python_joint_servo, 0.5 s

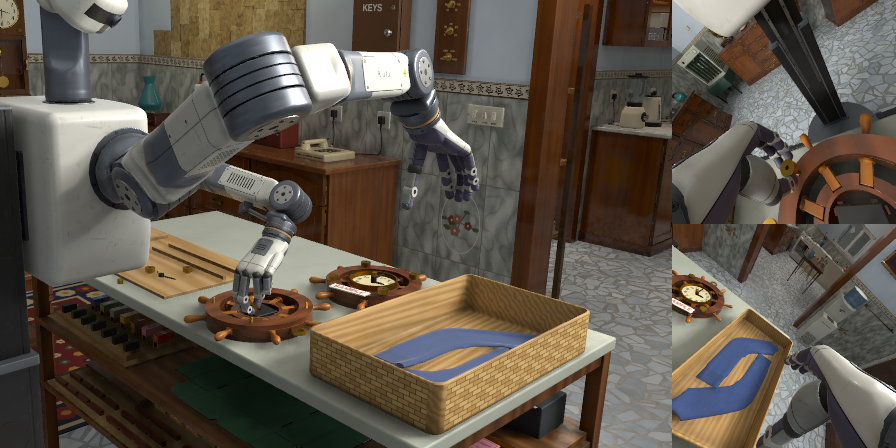R joints 27 119 -17 116 107 -54 18, 435 -448 354, 0 0 -100, 100 0 0, 96, tips 15 -12 123, 21 106 124, 4 106 125, -13 107 122, -28 104 102. L joints 77 7 -94 85 114 -83 -90, 371 -71 75, -1 2 -100, 97 25 0, 17, tips 16 -31 124, 24 -64 125, 6 -61 125, -10 -43 56, -22 -42 51. Torso joints 711. Base. Camera -487 -1147 599, 69 68 -25, 71 -70 3
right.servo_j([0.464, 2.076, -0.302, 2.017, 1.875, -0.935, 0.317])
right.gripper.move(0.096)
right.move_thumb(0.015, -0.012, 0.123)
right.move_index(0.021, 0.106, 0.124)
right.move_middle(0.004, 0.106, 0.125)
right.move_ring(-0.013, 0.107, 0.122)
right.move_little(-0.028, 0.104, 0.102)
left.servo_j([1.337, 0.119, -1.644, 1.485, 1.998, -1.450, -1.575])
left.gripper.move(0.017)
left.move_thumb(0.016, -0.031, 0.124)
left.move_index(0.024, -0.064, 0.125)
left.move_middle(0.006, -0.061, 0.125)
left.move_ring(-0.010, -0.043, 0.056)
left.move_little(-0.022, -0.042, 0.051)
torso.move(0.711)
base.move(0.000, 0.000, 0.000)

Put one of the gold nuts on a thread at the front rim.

left.servo_j([1.314, 0.116, -1.654, 1.467, 1.979, -1.441, -1.593])
left.gripper.move(0.002)
left.move_thumb(0.017, -0.039, 0.122)
left.move_index(0.023, -0.060, 0.124)
left.move_middle(0.006, -0.056, 0.124)
left.move_ring(-0.010, -0.042, 0.056)
left.move_little(-0.021, -0.041, 0.051)
